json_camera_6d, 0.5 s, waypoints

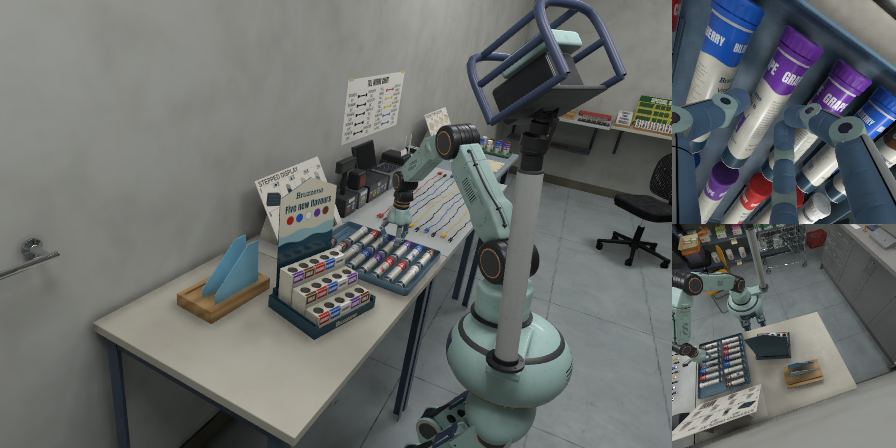R 227 71 1860, -9 90 42, 86 28 -42, 21, tips 0 -39 147, 8 4 147, -7 4 147. Base. Camera 853, 11 -90 -41
{"arm": {"position": [0.227, 0.071, 1.860], "rotation": [0.498, -0.324, 0.805, 0.863, 0.281, -0.420], "gripper": 0.021, "thumb": [0.000, -0.039, 0.147], "index": [0.008, 0.004, 0.147], "middle": [-0.007, 0.004, 0.147]}, "base": [0.000, 0.000, 0.000]}

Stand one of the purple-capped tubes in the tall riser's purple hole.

{"arm": {"position": [0.223, 0.086, 1.869], "rotation": [0.493, -0.331, 0.805, 0.865, 0.284, -0.413], "gripper": 0.021, "thumb": [0.000, -0.039, 0.147], "index": [0.007, 0.004, 0.146], "middle": [-0.007, 0.004, 0.146]}, "base": [0.000, 0.000, 0.000]}
